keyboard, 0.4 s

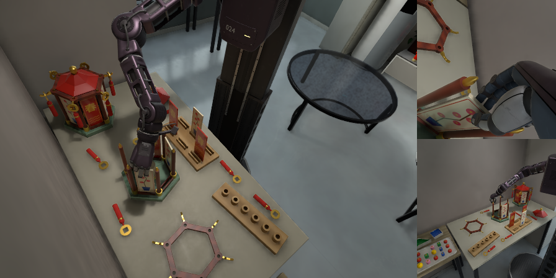R -125 720 410, -19 98 -1, -4 -2 -100, 12, tips 13 27 105, 20 52 106, 5 51 106, -8 34 52, -18 33 47. Base. Camera 910, 10 78 61, 99 -12 0

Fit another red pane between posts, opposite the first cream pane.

> d1 r13 s1 x1 ring 0 0 1 little -1 0 2
